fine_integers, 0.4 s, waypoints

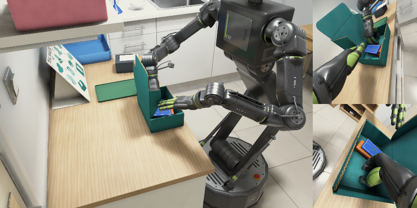R 464 -97 819, -4 -13 -99, 33 94 -13, 23, tips 15 27 125, 21 63 125, 4 67 125, -13 67 122, -28 69 109. L 456 136 899, 7 -16 -98, -46 87 -17, 28, tips 56 -104 74, 26 -141 100, 5 -153 102, -17 -145 97, -40 -123 85. Base. Camera 919 865 1589, -35 -73 -59, -89 45 -3
46352,-9692,81941,-5191,-30762,2050,2274,1493,2738,12455,2062,6330,12513,395,6695,12525,-1262,6704,12185,-2767,6896,10903,45608,13571,89943,-7464,30041,-2649,2837,5585,-10389,7393,2641,-14117,9998,497,-15334,10250,-1740,-14510,9721,-3983,-12308,8535,0,0,0

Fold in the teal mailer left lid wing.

46177,-10023,80686,-5230,-30664,2402,3538,1503,2722,12457,2159,8354,12730,331,7178,12751,-1264,6699,12188,-2754,6933,10899,45272,7913,90344,-12078,28208,-2545,2682,5592,-10384,7395,2682,-14383,9611,598,-15319,10184,-1734,-14523,9706,-3986,-12232,8603,5,18,0
